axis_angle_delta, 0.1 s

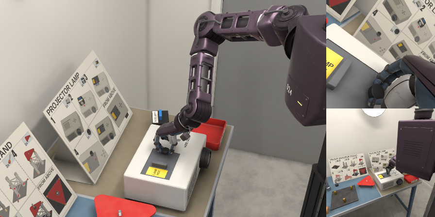R 376 -282 923, 0 0 -100, 80 -60 0, 19, tips 13 23 104, 20 55 105, 5 55 104, -8 34 55, -18 33 49. Base. Camera 641 911 1926, -17 -81 -57, -98 19 2

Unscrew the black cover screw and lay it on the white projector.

position: 0.0 0.0 0.1; rotation: 0.00 0.00 1.00 17.9; gripper: 0.3; thumb: 0.2 2.2 -0.8; index: -0.2 -1.2 -0.4; middle: 0.0 -0.8 -0.4; ring: 0.0 0.0 -0.2; little: 0.1 0.0 -0.2
